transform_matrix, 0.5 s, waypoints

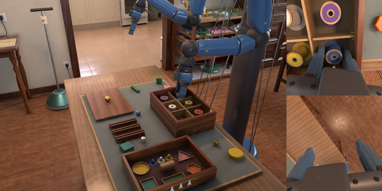R 471 -343 1022, 32 -10 -94, -31 -95 0, 94. L 355 219 856, 14 -1 -99, -9 -100 0, 42. Base. Camera 726 1176 1436, -18 -85 -50, -98 21 -2
right matrix: 0.897 -0.306 0.320 0.471 -0.287 -0.952 -0.105 -0.343 0.337 0.002 -0.942 1.022; gripper: 0.094
left matrix: 0.985 -0.092 0.143 0.355 -0.091 -0.996 -0.013 0.219 0.144 0.000 -0.990 0.856; gripper: 0.042
base: 0.000 0.000 0.000

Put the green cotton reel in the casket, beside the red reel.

left matrix: 0.985 -0.092 0.143 0.355 -0.091 -0.996 -0.013 0.218 0.144 0.000 -0.990 0.878; gripper: 0.041
